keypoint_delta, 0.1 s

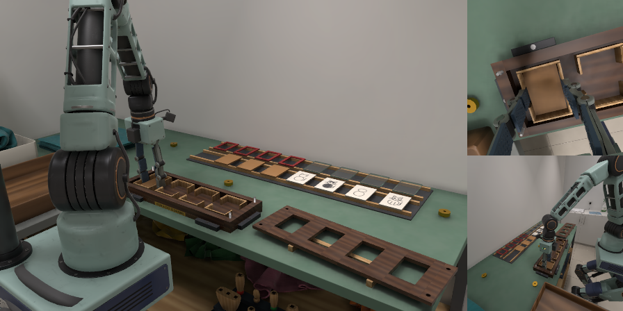R -248 478 1118, 3 100 4, 79 0 -62, 57. Base. Camera 512, -1 35 94, 100 3 0

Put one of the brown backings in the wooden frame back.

R500501500490500508511500492
